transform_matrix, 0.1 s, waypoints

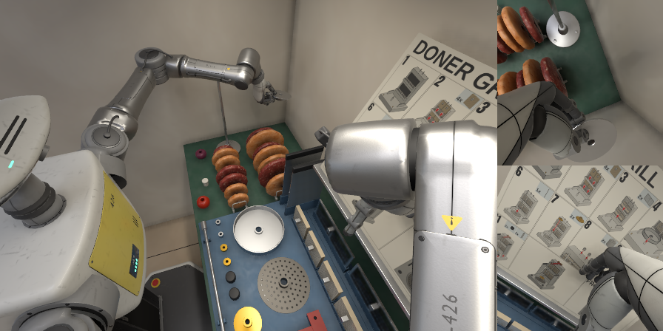R 620 -169 511, 0 0 -100, 100 0 0, 104, tips 9 -10 133, 25 112 135, 7 113 135, -11 113 131. L 702 556 312, 87 23 -44, 43 10 90, 0, tips 19 -50 130, 24 -63 135, 7 -63 134, -11 -46 61. Base. Camera 355 -310 899, 15 64 -75, 96 -28 -4
right matrix: -0.001 1.000 -0.003 0.620 1.000 0.001 -0.001 -0.169 -0.001 -0.003 -1.000 0.511; gripper: 0.104; thumb: 0.009 -0.010 0.133; index: 0.025 0.112 0.135; middle: 0.007 0.113 0.135; ring: -0.011 0.113 0.131
left matrix: -0.245 0.426 0.871 0.702 0.969 0.095 0.227 0.556 0.014 0.900 -0.436 0.312; gripper: 0.000; thumb: 0.019 -0.050 0.130; index: 0.024 -0.063 0.135; middle: 0.007 -0.063 0.134; ring: -0.011 -0.046 0.061
base: 0.000 0.000 0.000

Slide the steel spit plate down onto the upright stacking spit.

right matrix: -0.001 1.000 -0.001 0.620 1.000 0.001 0.000 -0.170 0.000 -0.001 -1.000 0.511; ring: -0.011 0.114 0.131
left matrix: -0.247 0.358 0.900 0.685 0.969 0.072 0.237 0.544 0.020 0.931 -0.365 0.407; thumb: 0.023 -0.078 0.113; index: 0.022 -0.044 0.127; middle: 0.006 -0.049 0.126
base: 0.000 0.001 -0.001
